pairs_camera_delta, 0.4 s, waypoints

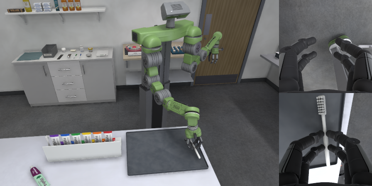R 341 328 1229, 18 84 52, 98 -19 -3, 2, tips 18 -10 146, 18 9 147, -18 12 146, -18 -9 147. L 734 -320 1967, 1 84 55, 6 54 -84, 40, tips 18 28 147, 18 -28 147, -18 -28 146, -18 28 147. Base. Camera 1005, -1 -84 -55

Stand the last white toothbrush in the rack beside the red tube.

R: position x=-101 y=-6 z=-59 rotation rx=-7.1 ry=+32.9 rz=+4.5 grip=-2 thumb thumb_x=+0 thumb_y=+5 thumb_z=-2 index index_x=+0 index_y=-9 index_z=-4 middle middle_x=+0 middle_y=-8 middle_z=-3 ring ring_x=+0 ring_y=+9 ring_z=-4 | L: position x=-1 y=+0 z=+0 grip=+1 thumb thumb_x=+0 thumb_y=+0 thumb_z=+0 index index_x=+0 index_y=+0 index_z=+0 middle middle_x=+0 middle_y=+0 middle_z=+0 ring ring_x=+0 ring_y=+0 ring_z=+0 | base forward=+0 left=+0 turn_left=+0.0
